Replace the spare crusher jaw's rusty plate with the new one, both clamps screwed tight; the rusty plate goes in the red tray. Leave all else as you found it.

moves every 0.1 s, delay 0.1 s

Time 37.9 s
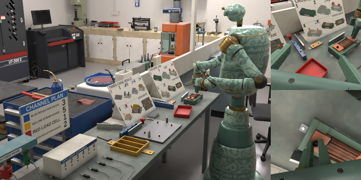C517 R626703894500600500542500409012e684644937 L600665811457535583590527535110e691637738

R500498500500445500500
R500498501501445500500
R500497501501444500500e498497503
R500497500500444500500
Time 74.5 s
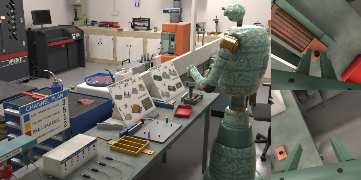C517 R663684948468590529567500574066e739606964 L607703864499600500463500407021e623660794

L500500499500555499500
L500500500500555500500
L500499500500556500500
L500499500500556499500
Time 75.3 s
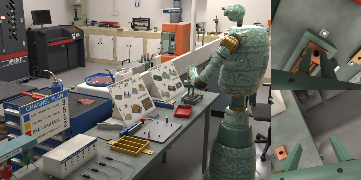C517 R663684948468590528567500574066e739606964 L607703864500600500407500537021e609653792

L501500500500556500500
L500500500500556500500
L500500499500555499500
L500500499500555499500e494495499
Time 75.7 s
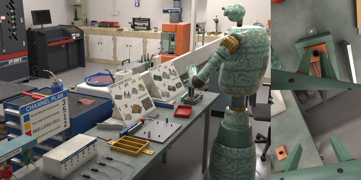C517 R663684948468590529567500574066e739606964 L607703864500600500465500594021e605649792

L500500500500556500500
L500499500501556500500
L500499500501556500500
L500500500500555500500e495495500
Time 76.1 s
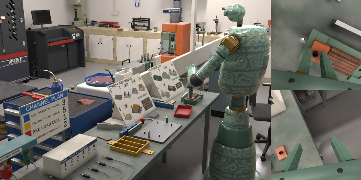C517 R663684948468590529567500574066e739606964 L607703864500600500546500589021e602647792

L500500499500555500500
L500499499500556499500
L500499500500556500500
L500500500500555500500e496497501
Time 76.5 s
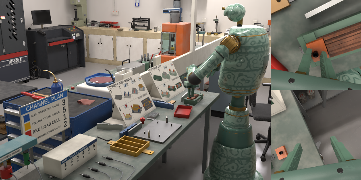C517 R663684948468590529567500574066e739605964 L607703864500600500597500525021e599644792

L501500500500555500500
L500500500500552499500
L500499500500533499500
hold
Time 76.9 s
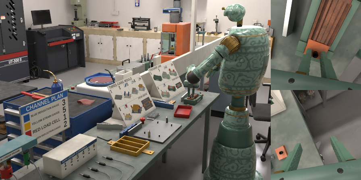C517 R663684948468590529567500574066e739606964 L607703864500600500585500448021e598643793

hold
hold
L500500499500477500479
L500500499500454500500e506506498
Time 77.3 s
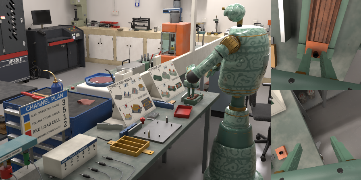C517 R663684948468590529567500574066e739606964 L607703864500600500587500451019e598643792

L501499500500445501500
L501499500500444501500
L501499500500444500500
L501499500500445500500
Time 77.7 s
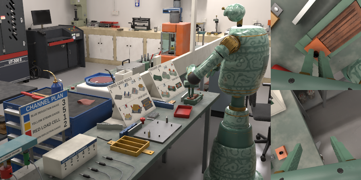C517 R663684948468591529567500574066e739606964 L607703864500600500595500530012e600645792

L501499500500445500500e508507499
L501499500500444500500
L501498500500444500500
L501498500500445500500
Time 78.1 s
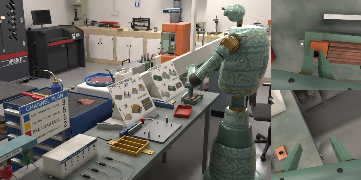C517 R663684948468590529567500574066e739606964 L607703864500600500542500591012e603648791

L501498500500445500500
L501498501500444500500e509507500
L501498501500444500500
L501498500500445500500
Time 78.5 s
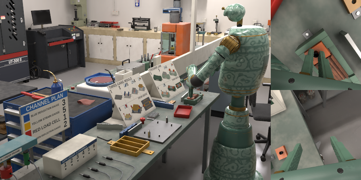C517 R663684948468590529567500574066e739605964 L607702864500600500461500592012e606650791

L501499500500445500500
L501499501500445500500e510508501
L500499500500445500500
L500499500500448500500
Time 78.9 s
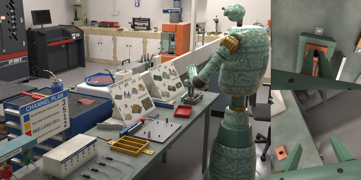C517 R663684948468591528567500574066e739606964 L607702864500600500403500523012e610653792

L500500500500467500500
L500500500
hold
L500499500500500500500
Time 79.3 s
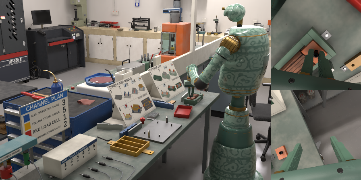C517 R663684948468590529567500574066e739606964 L607702864500600500400500494012e611654792

hold
hold
L500500500500508500540
L501500501500516500540
L501500501500518500540
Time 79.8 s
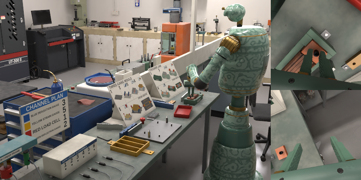C517 R663684948468590529567500574066e739606964 L607702864500600500400500506047e611654792

L501500501500518500519
L501500501500518500500
L501499501500518500500
L501500501500519500500
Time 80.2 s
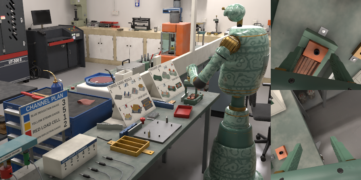C517 R663684948468590529567500574066e739606964 L607702865500600500405500532066e609652793

L501502501500518500500
L500507501500511500500
L500512500500504500500
L501509500
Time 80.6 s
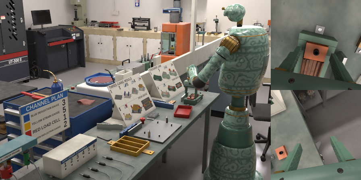C517 R663684948468590529567500574066e739606964 L607705865500600499413500549066e609652793

Le505503499
hold
hold
L500500500500500500460
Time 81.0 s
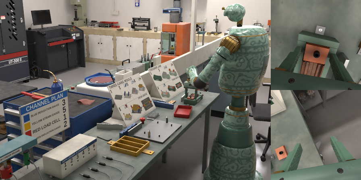C517 R663684948468590529567500574066e739606964 L608706865500600500413500549066e610653793

L500500500500500500460
L500500500500500500460
L500500500500500500490
L500498500500500500490
L500491500500500500490
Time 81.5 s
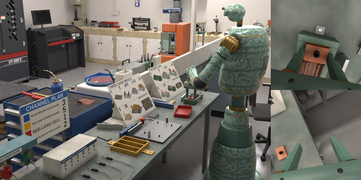C517 R663684948468590529567500574066e739606964 L608706865500600499413500549050e610653793

L499483497
L494481486
L487483473
L482490463
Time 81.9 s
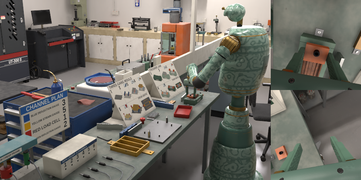C517 R663684948468590528567500574066e739606964 L605699859500600500413500549050e607651787

L481499459500500500500
L484512465
L489524475
L494533486
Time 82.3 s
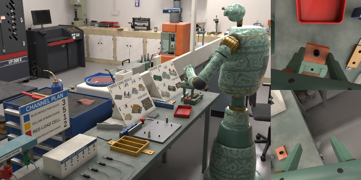C517 R663684948468590529567500574066e739606964 L598705844500600500413500549050e606649773

L498534496
L500525500e512509502
L501515500e508506502
L501506500
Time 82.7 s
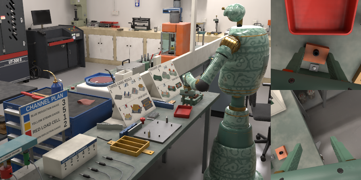C517 R663684948468591528567500574066e739606964 L597715844500600500413500549050e611652773

L501501500
hold
hold
L500500500500500500516
hold
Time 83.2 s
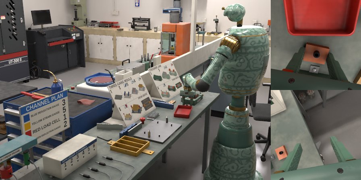C517 R663684948468590529567500574066e739606964 L597715844500600500413500549054e611652773

hold
hold
L500491500
L500475500
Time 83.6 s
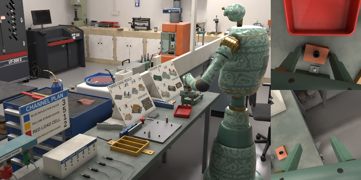C517 R663684948468590528567500574066e739606964 L597714844500600500413500549066e610652773

L501463501500502500500
L503460503500506501500
L507467511501515504500
L512480522502528507500
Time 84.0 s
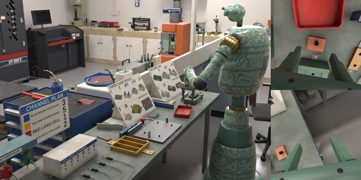C517 R663684948468590529567500574066e739606964 L599699846497600501419497558066e605649773

L517489529502537510500
L518492530502540511500
L518493530500540512500e503505523
L518493530499539513500
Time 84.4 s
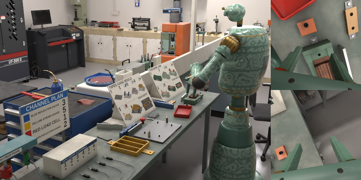C517 R663684948468590529567500574066e739606964 L606695859483598509465486593066e606650783

L518492530498538514500
L518492530496538515500
L518493530495537516500
L518493530494537516500
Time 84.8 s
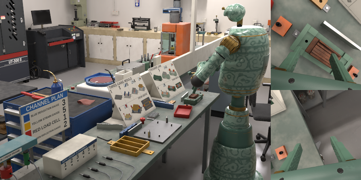C517 R663684948468590529567500574066e739606964 L614692872469594517524491597066e605649796

L514494522494528512500
L507496510497513506500
hold
hold
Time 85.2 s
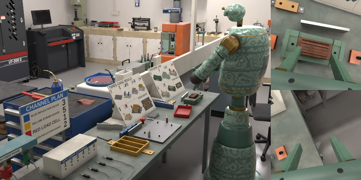C517 R663684948468590528567500574066e739606964 L618690878463591520549500587066e605648803

hold
L500517500500500500536
L499533500
L497531501
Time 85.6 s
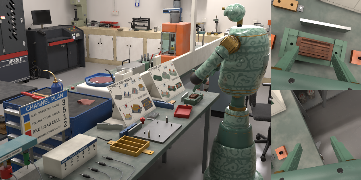C517 R663684948468590529567500574066e739606964 L617699878463591520549501587102e606648802

L495522502
L495517502
L495513502
L497507502
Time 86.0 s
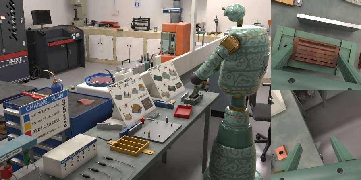C517 R663684948468590529567500574066e739606964 L615705879463591520549501587102e606649803

hold
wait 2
L500500499500500500460
L500500499500500500460
L500500500500500500460
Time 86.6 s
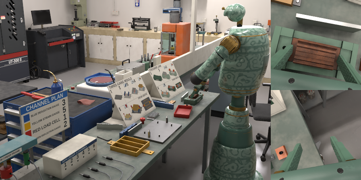C517 R663684948468590529567500574066e739606964 L615706879463591520549500587085e606648803

L501500500500500500490
L501496500500500500490
L501490500500500500490
L498479495
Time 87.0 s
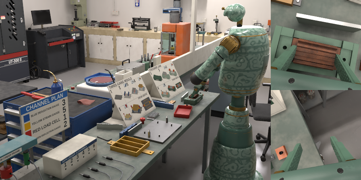C517 R663684948468591528567500574066e739606964 L615704879463591520549500587086e606648803

L494468485501499500500
L486468470500497501500
L482481458500496500500
L479494451500495500500
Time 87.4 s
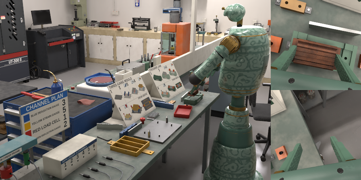C517 R663684948468590528567500574066e739606964 L611695868463591519546500589086e601646791

L478498448500495501500
L478498447500495501500
L478498447500495500500
L478498448499495500500
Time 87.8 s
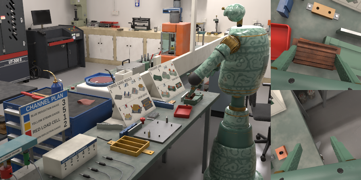C517 R663684948468590528567500574066e739606964 L601695845462591517539499592086e597639768

L478498448499496501500
L479498448500496501500
L479497448500495501500
L480500451499495501500
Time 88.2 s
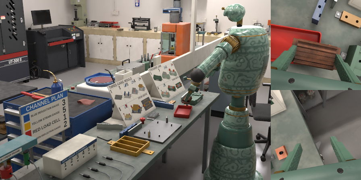C517 R663684948468590528567500574066e739606964 L591695823461591515533499594086e598626747

L482507456499496501500
L488508469499497501500
L495502485
hold
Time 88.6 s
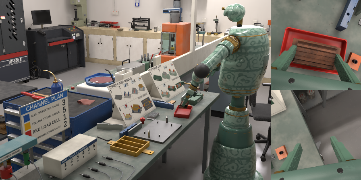C517 R663684948468590529567500574066e739606964 L585698810459591512529501596086e601619738

L501497501
hold
hold
L500512501
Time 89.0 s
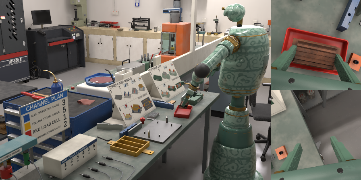C517 R663684948468590529567500574066e739606964 L585698810459591512529501596086e601619738

L499526503
L500528502500499500500
L500521501
L501513500
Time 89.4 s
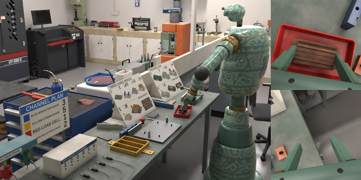C517 R663684948468591528567500574066e739606964 L584710811459591511528501596086e601625742

L502507499
L501502500
hold
hold
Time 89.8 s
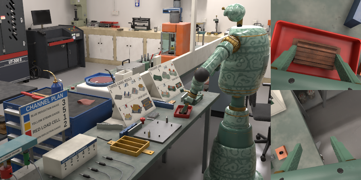C517 R663684948468590529567500574066e739606964 L584712811459591511528502596086e601626743

L500501500501500499516
hold
L500500500501501500500
hold
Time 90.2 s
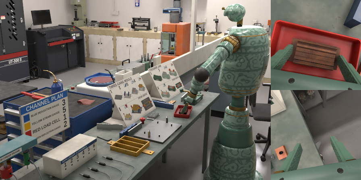C517 R663684948468590529567500574066e739606964 L584712811459591511529501596102e601626742

L501491499
L501474500
L498463500
L493461497
